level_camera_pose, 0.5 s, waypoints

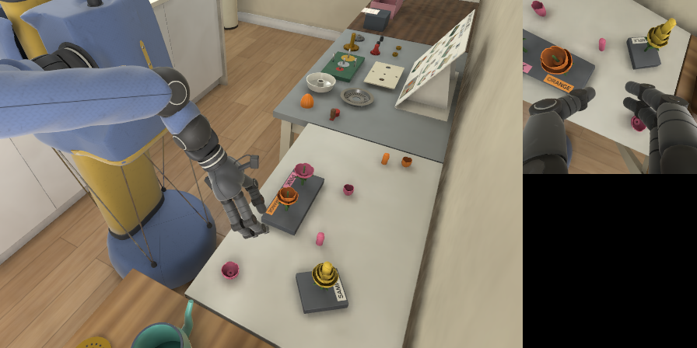R -3 642 499, 51 84 -16, -11 -13 -99, 49, tips 0 -36 176, 15 35 178, -15 35 178. Base. Camera 749, 0 70 71, 100 0 0
R499660375551584484489487401049t500500500i500500500m500500500 B500500500

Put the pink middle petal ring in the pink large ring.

R483670354549586482487487402049
